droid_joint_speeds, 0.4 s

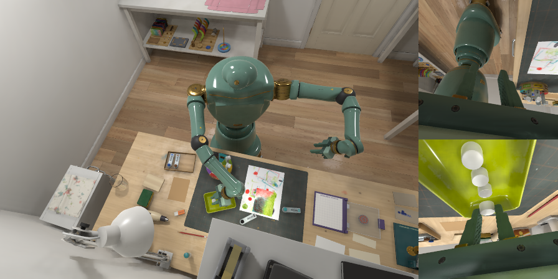R joints 107 1 -114 49 -142 116 88, 671 -170 818, 11 -59 -80, 98 18 0, 23. L joints 134 75 -118 92 -96 128 -155, 429 394 935, -36 -45 -82, 79 -61 0, 34. Torso joints 189. Base. Camera 928 -88 2060, -46 -7 -89, 1 100 -9

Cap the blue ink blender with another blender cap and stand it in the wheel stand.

[0.19, 0.52, -0.07, 0.40, 0.13, 0.64, 0.55, 1.00, 0.00, 0.00, 0.00, 0.00, 0.00, 0.00, 0.00, 0.69, 0.000, 0.000, 0.000, 0.000]
